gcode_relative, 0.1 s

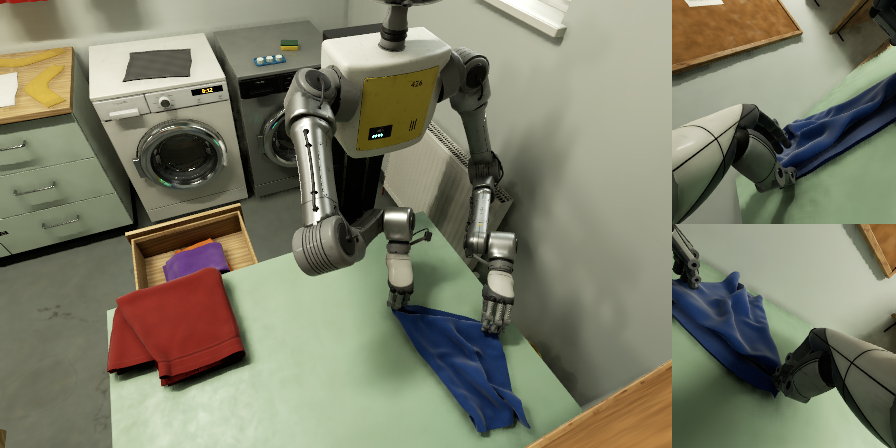R 469 -114 837, 18 -9 -98, 89 -41 20, 0, tips 18 48 133, 26 53 135, 4 53 136, -11 51 131. L 613 79 830, 47 -37 -80, -63 49 -60, 30, tips 15 -29 134, 25 -75 136, 7 -75 136, -11 -75 131. Base. Camera 849 -520 1748, -59 30 -75, 40 91 5

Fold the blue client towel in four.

T1 G91 G1 X0.0 Y0.0 Z0.0 A0.0 B0.0 C0.0 S0.4
T2 G91 G1 X-1.4 Y0.7 Z-0.5 A0.0 B0.0 C0.0 S34.7
